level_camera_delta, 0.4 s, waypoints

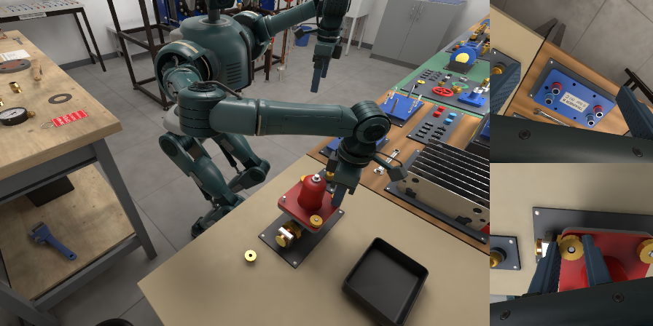R 227 455 389, 1 100 1, -47 1 -88, 26. L 238 333 760, 0 100 0, 43 0 90, 110. Base. Camera 1354, 1 67 74, 100 -1 0

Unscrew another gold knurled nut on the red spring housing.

R499500500498385498474 L500500500 B500500500
